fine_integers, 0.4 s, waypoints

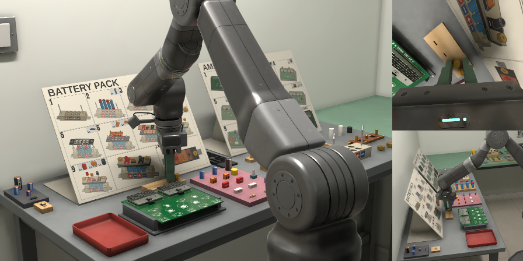R 610 -288 21, 0 0 -100, 75 -66 0, 20. Base. Camera -312 769 529, 60 -76 -27, -79 -62 -1
61011,-28788,2105,-28657,-12856,-44,2021,0,0,0

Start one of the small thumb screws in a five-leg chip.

61016,-28719,2302,-28676,-12865,-62,821,-9,-23,1
